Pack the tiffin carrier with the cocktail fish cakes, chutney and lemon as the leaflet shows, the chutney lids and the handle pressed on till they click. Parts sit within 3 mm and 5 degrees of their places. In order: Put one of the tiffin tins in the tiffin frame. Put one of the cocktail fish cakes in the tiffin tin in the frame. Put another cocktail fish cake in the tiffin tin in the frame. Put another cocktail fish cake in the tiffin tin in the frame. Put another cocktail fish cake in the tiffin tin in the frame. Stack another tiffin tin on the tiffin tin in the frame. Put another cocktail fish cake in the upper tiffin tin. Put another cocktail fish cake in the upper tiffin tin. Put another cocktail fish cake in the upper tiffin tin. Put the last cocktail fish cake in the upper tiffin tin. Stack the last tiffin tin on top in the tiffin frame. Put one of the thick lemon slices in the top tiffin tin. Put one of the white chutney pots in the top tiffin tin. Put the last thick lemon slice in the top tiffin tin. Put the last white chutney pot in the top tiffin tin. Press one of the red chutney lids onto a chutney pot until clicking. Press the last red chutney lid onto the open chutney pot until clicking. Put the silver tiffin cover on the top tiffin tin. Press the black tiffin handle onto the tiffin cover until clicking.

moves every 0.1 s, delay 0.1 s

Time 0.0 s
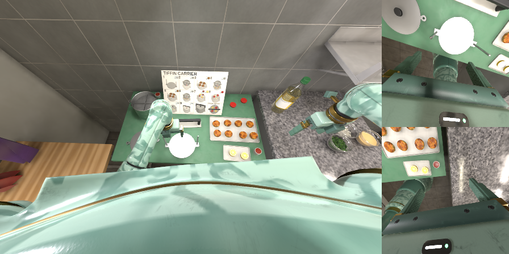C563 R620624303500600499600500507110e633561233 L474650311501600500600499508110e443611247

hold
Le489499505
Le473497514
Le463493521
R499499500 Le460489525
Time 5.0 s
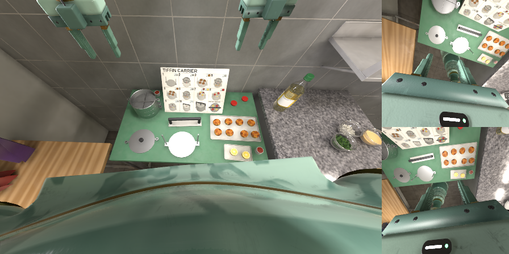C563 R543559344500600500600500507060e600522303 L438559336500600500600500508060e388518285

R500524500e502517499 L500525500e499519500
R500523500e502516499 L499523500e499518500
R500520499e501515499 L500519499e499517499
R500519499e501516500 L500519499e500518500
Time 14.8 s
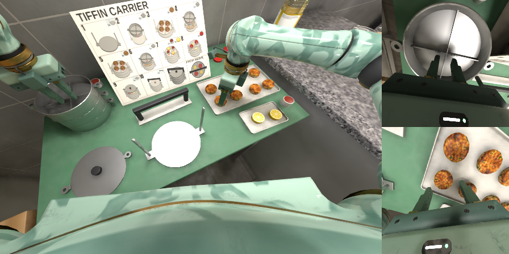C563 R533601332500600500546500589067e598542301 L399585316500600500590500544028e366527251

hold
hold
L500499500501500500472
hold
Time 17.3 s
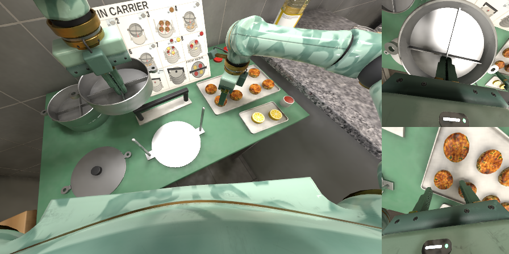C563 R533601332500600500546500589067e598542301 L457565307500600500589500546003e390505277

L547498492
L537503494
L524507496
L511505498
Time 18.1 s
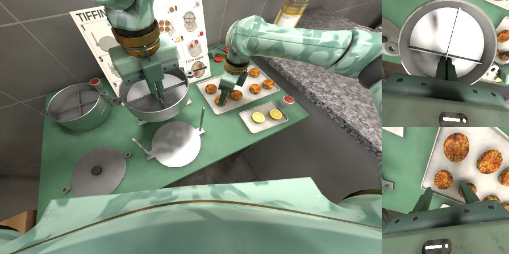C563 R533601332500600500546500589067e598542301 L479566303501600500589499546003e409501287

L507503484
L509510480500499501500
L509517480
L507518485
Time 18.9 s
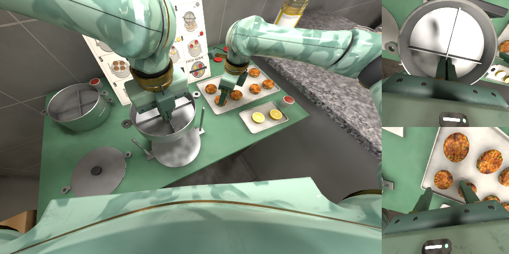C563 R533601332500600500546500589067e598542301 L484576293500600500588500547003e414502290

hold
hold
L500498499
hold
L499498499
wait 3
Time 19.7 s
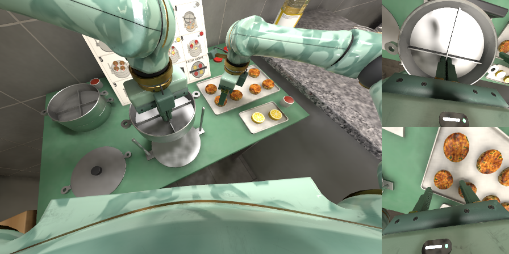C563 R533601332500600500546500589067e598542301 L483575293500600500588500547003e413502290

L507499487
L513499477
L512499478501500500500
L508499484
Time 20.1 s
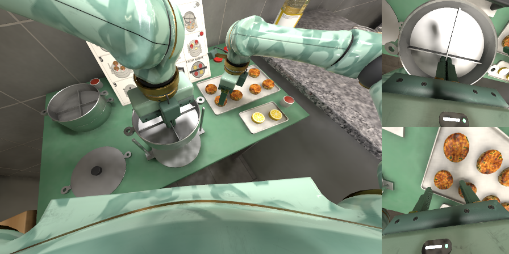C563 R533601332500600500546500589067e598542301 L487576287500600500588500547003e417500290

L504501491
L501502497
L500504499
L500506500
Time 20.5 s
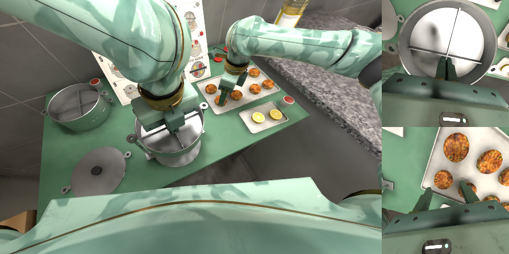C563 R533601332500600500546500589067e598542301 L488577284500600500588500547003e420499290

L500509500501500501500
L500514500
L500521499
L500527499
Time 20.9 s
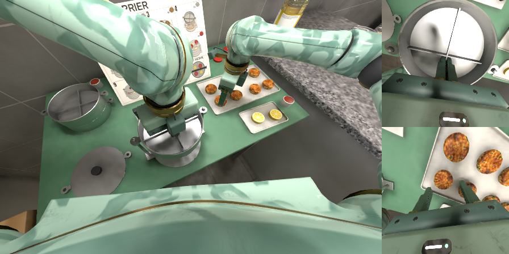C563 R533601332500600500546500589067e598542301 L488583284499600501588500547003e421501292

L499530499e503523511
L499530499
L500530499
L500527499
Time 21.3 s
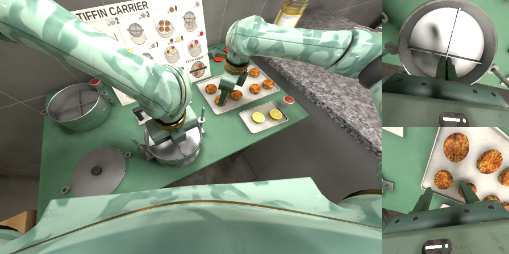C563 R533601332500600500546500589067e598542301 L488597284499600501588500547003e424511296

L500519499
L500511499
L500507499
L500505499500500500523
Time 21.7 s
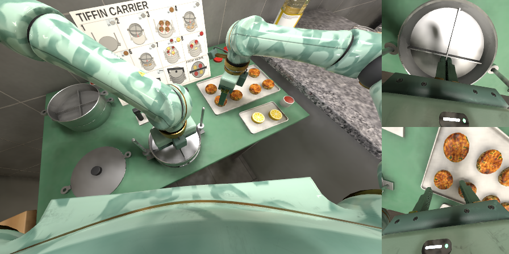C563 R533601332500600500546500589067e598542301 L488605284499600501588500547003e426518299

L500503499
hold
hold
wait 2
R498508499 L500486500
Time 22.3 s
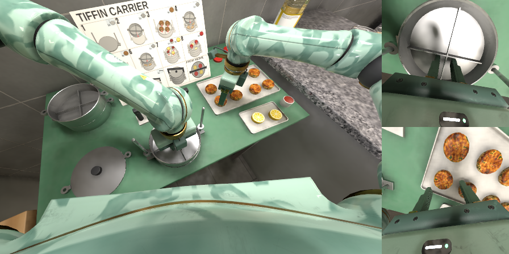C563 R533601332500600500546500589067e598542301 L488606284499600501588500547026e426519299

R496516498500500500497 L500472500
R497517498 L500462499500500499500
R499514499 L500455499499500499500e489471487
R500508499 L500451500e488472486
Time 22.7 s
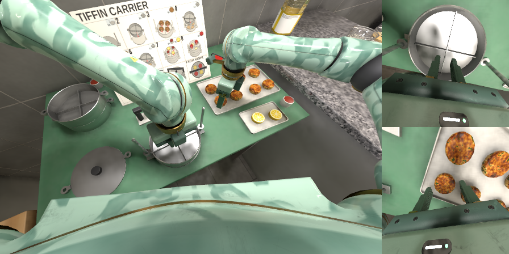C563 R532607332500600500546500589067e597545302 L488596284500600501588499547026e424511296

L500451500
R500499500 L500455499
R500500499501500500497 L500462499
L501478500
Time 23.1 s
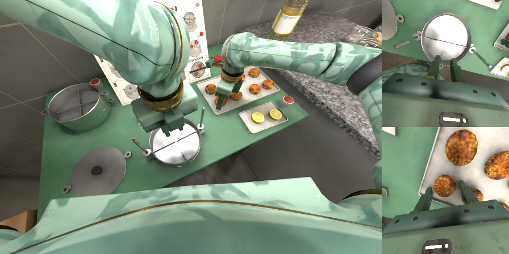C563 R532609332500600500546500589064e597547302 L488575284501600501588499547026e419498290

R500499500500500500497 L501493500
L500499500
R500500500500500500497
hold
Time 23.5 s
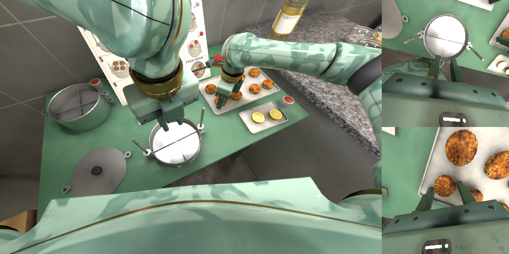C563 R532609332500600500546500589058e597547301 L489569284500600500588500547026e418495287

R500499499500500500497
hold
R500499500500500500497
hold
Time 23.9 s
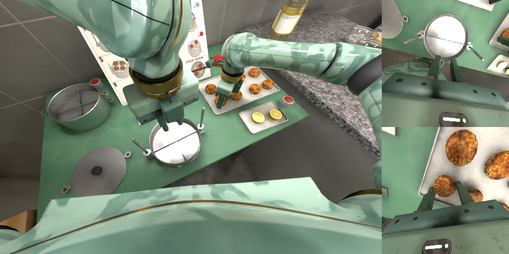C563 R532609332500600500546500589052e597547301 L488569284500600500588500547026e418495287

hold
R500500499
R500500499500500500497
L499499500500500500503
L490494503
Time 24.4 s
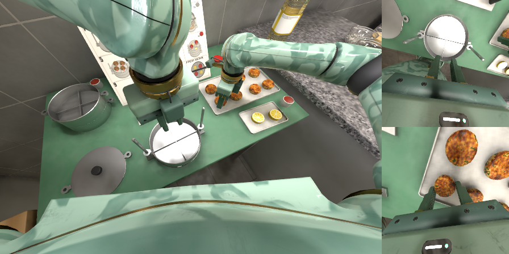C563 R532609332500600500546500589049e597547301 L488569284500600500588500547026e419495287

R500499500 L478489507
R500499500500500500497 L466492511
R499498499 L457497514e457513485
R497487498500499500500 L454500516500501501500e455517483
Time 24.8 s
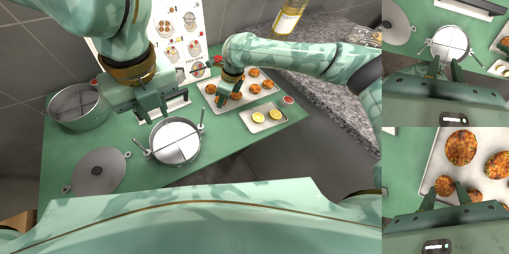C563 R532609332500600500546500589047e597547301 L477566288501600500588499547029e408495283

R494475497500498500500 L454502516
R483470493500497500500 L453504516
R470471487500496500497 L453505516
R463475482500496499500 L453506516
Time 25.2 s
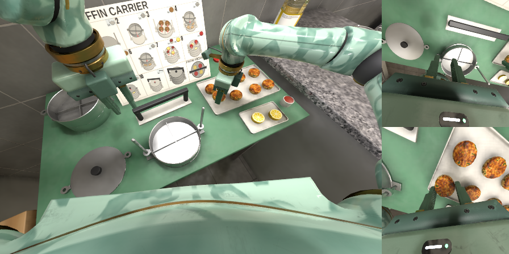C563 R528600330499600500544500590046e595541303 L459567294501600500589499546029e389503274

R462480479500495499500 L454507516500501501500
R462484475500495500500 L454508516
R463486471500496501500e469491509 L454508516
R467488467500495501500 L454509516
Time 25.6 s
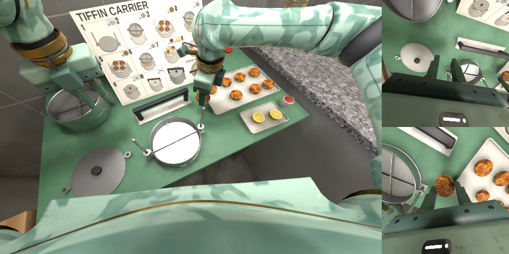C563 R511591321500600500537500593045e582534308 L439570301501600500589499546029e376512264

R471491463500495500500 L454510516501501501500
R478494458499496500500 L454511516
R486496454 L454512516
R496500453 L456514516
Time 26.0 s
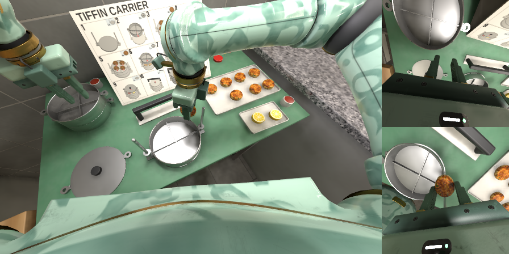C563 R498586302500600500530500595045e571529311 L416575310501600500589499545029e369520255

R503505455500499500500e493498501 L459516515
R506508465e495504501 L468516511
R506510477 L479515507500501501500
R504508488 L489510504
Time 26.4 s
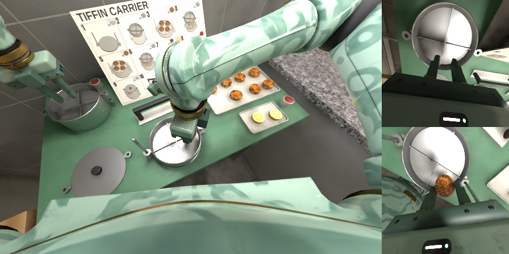C563 R499589285500600501529499596045e566527311 L400582315501600500590499545029e367525251

R502503496
L500500500501500500500
hold
R500501500 L500499500
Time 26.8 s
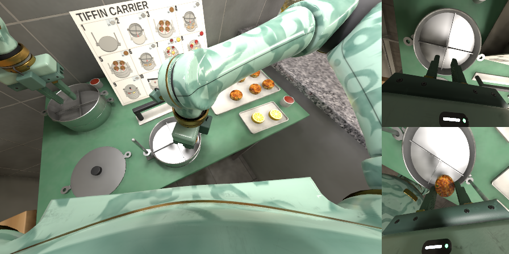C563 R499590283500600500530500596045e566528311 L398584316500600500590499544029e366527250

R500510500
R500521499499500500500
R500527499
R500527499
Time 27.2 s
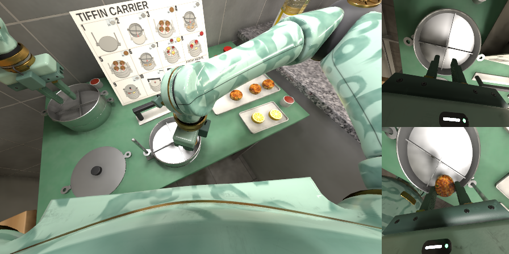C563 R499597283500600499529500596045e565532311 L398584316500600500590499544029e366527250

R500520499
R500513500
R501508500
R501505500500500500513
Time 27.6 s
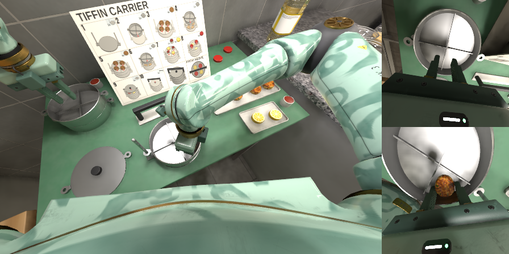C563 R499605283500600499529501596045e565540311 L398584316500600501590499544029e366527250

R500503499
Re501504500
hold
hold
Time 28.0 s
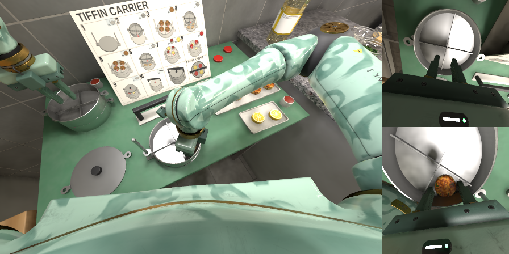C563 R499607283500600499529501596058e565542311 L398584316500600500590499544029e366527250

R500499500
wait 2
R500486499
R500471499
R501464500
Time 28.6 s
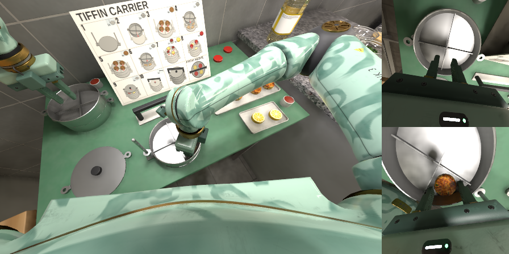C563 R499604283500600499529501596058e565539311 L398584316500600500590500544029e366527250

R500463503e503473499
R498467516
R496473531500500500508
R496482543
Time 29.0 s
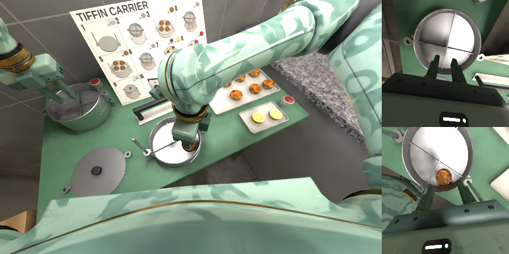C563 R499588287500600499529500596058e567528311 L398584316500600500590499544029e366527251

R498491549
R503497550e508510500
R508501550
R515505548
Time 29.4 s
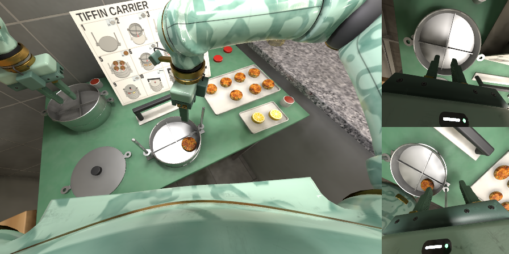C563 R498583307500600499529501596066e571527311 L398584316500600501590499544029e366527250

R521508545
R528511541
R534513536
R539514529
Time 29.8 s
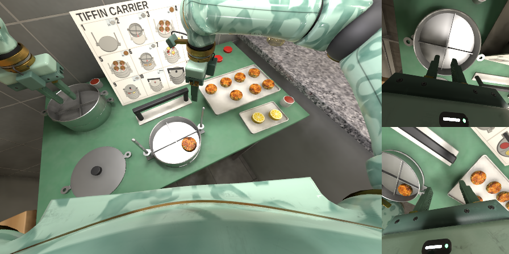C563 R507586327500600499529501596066e577533310 L398584316500600501590499544029e366527250

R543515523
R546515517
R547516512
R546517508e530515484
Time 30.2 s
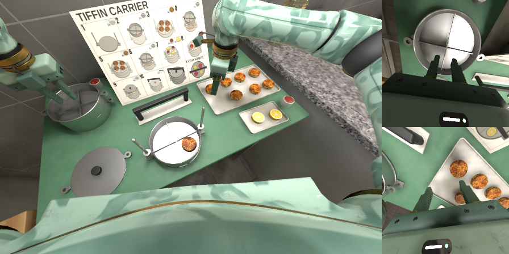C563 R526593338500600499529501596066e590539305 L398584316500600501590499544029e366527250

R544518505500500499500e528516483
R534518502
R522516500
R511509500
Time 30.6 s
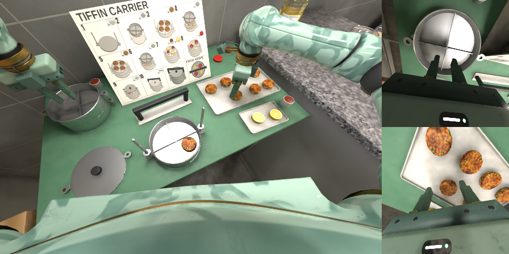C563 R543600341500600499529501596066e602545298 L398584316500600500590499544029e366527250

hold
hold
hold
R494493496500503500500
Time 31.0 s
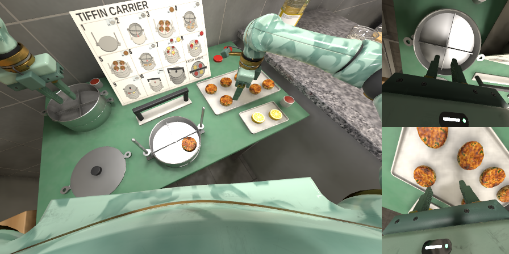C563 R547604341500600499529501596066e604547297 L398584316500600500590499544029e366527250

R486488491500506500500
R478492487500508500500
R474499484500509500500
R479506487500508500500
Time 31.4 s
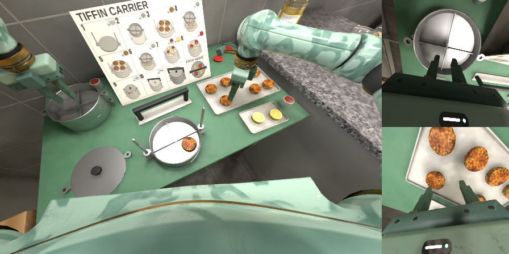C563 R540601337500600499539501592066e602544299 L398584316500600500590500544029e366527251

R487509492500506500500
R494507496
R498502499500501501500
hold
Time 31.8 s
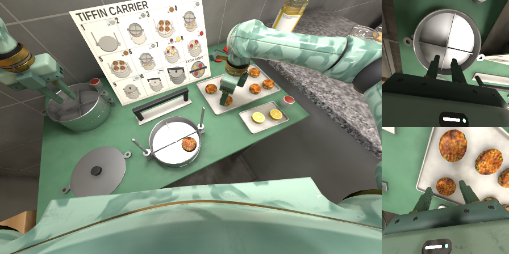C563 R535604333501600499545500589066e599545301 L398584316500600500590500544029e366527250

R501499500500500500500
R501500499
R501505499
R502509499500500500497
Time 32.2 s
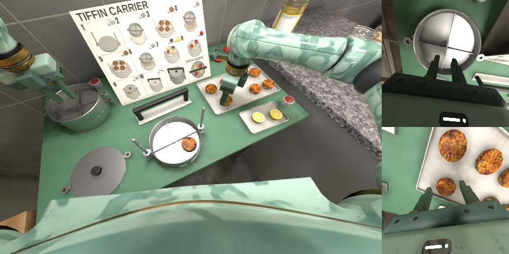C563 R535604333500600499546501589066e599545301 L398584316500600500590499544029e366527250

R502510499
R500510499500500500497
R500506500
R500501500500500500497
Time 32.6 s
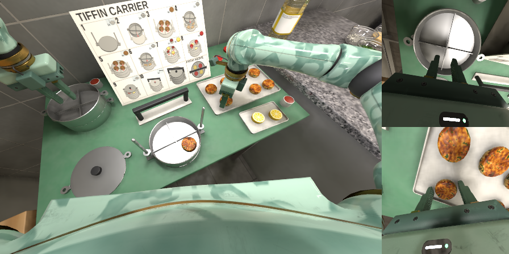C563 R535609333500600499546501589060e599548300 L398584316500600500590500544029e366527250

hold
R500499499500500500497
hold
R500500500500500500497
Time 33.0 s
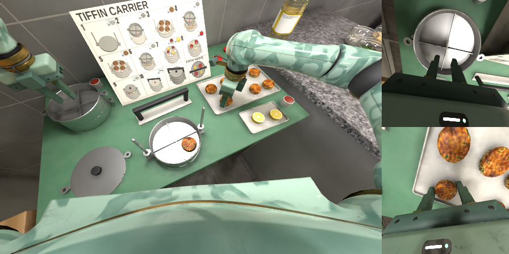C563 R535609333500600499546501589054e599548300 L398584316500600500590499544029e366527250

hold
R500500499500500500497
R500497499
R500486499
